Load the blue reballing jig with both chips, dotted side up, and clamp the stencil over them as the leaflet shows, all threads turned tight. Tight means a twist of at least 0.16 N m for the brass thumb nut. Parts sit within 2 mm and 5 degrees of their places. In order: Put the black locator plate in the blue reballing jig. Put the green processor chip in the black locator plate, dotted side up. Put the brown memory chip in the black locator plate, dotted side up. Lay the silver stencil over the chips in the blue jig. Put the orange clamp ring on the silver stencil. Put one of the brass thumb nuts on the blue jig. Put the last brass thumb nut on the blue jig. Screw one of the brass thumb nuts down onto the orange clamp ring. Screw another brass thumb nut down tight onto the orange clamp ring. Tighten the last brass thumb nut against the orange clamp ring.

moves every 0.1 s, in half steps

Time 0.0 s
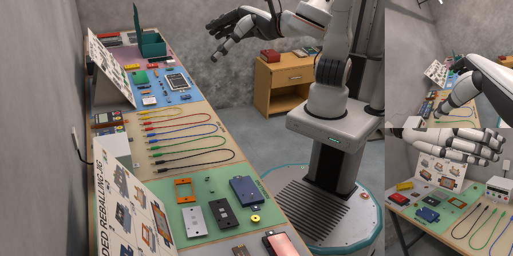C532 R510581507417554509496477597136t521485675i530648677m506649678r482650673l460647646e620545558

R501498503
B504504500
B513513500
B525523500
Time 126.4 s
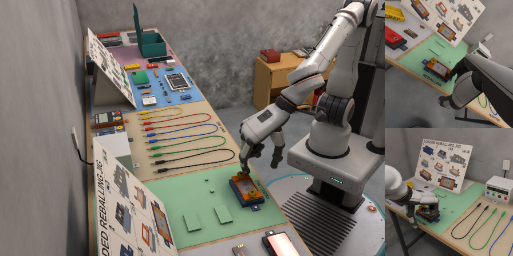C532 R542665462500600500404500472043t521519677i521605677m508562605r486558594l469555585e634575556

R490500467
R491500463i500513501
R480502466i500516501
R461502483i499518501
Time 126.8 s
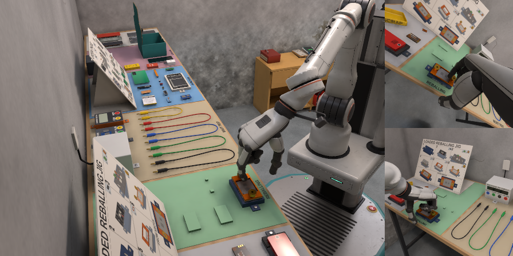C532 R539666455500600500404500472049t522518677i522615678m508562605r486558594l469555585e629574551

R452500504i499511500
R485498519i500498500
R518498530i499499500
R522498535
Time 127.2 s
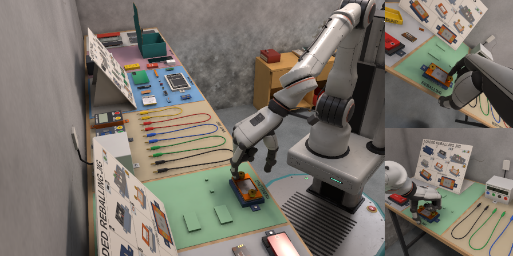C532 R537665459500600499404500472053t521518677i522623678m508562606r486558594l469555585e630574551

R510500533i500493500
R503500524i499487500
Ri500484500
Ri501483499
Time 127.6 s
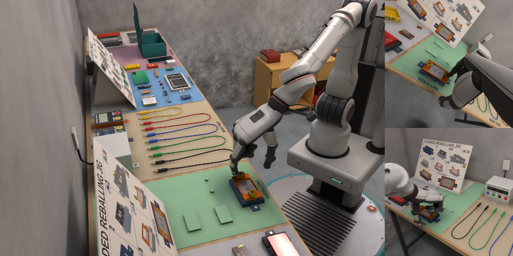C532 R537665463500600499404500472052t521518677i519622678m508562606r486558594l469555585e632574554

R504500500i502483499
Ri503483499
Ri504484499
Ri504484500
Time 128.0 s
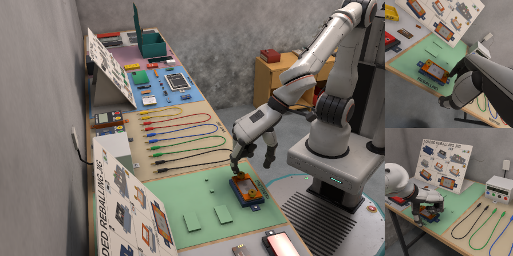C532 R537666464500600500404500473050t521518677i519617677m508562606r486558594l469555585e632574553

Ri504484500
R512498499i505485500
R522498505i505486499
R535498503i505488499
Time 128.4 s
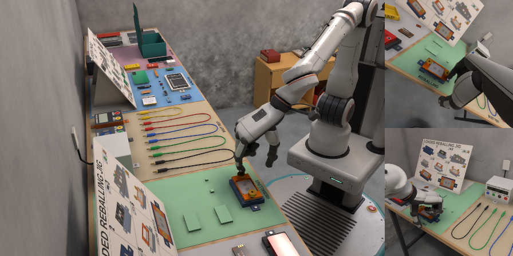C532 R540665465500600500404500473044t521518677i522605677m508562605r486558594l469555585e633575555

R544500494i502496500
R538500475i499506501
R514500449i498511501
R481498439i498510501
